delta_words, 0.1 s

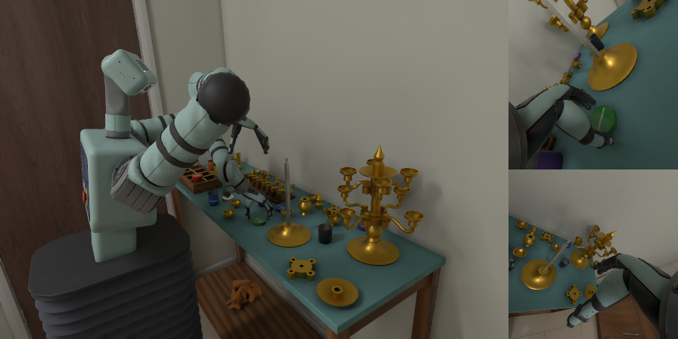R -33 246 857, 0 100 0, 100 -1 -7, 81, tips 13 -10 103, 18 89 104, 3 90 105. L -19 554 1040, 0 100 0, -99 0 10, 59, tips 12 -3 104, 18 -76 105, 3 -75 105. Base. Camera 580, -2 33 94, 100 6 0

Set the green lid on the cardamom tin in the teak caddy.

R right 0 tipaway 0t500500500 L down 11 open 1t500500500i500500500m500500500 B500500500
